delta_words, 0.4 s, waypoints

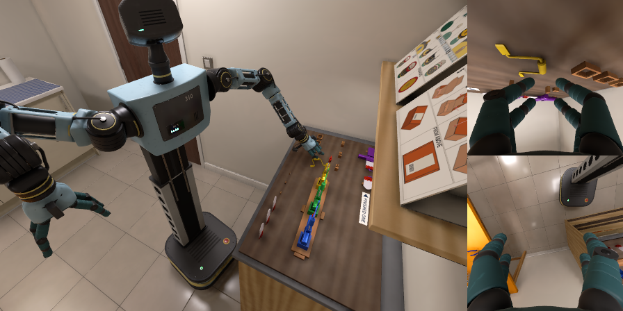R -397 455 274, 0 100 0, 65 0 76, 112, tips 19 -66 131, 19 66 131, -19 66 131, -19 -66 131. L 448 797 915, 70 71 1, 0 -1 100, 31, tips 19 23 131, 19 -23 131, -19 -23 131, -19 23 131. Base. Camera 1725, -2 66 75, 100 3 0

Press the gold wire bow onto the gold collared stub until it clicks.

R left 1 tipaway 0t500500500i500500500m500500500r500500500 L right 8 down 2 near 5 tipnear 1 ccw 2 tipright 1 open 1i500500500m500500500r500500500 B500500500
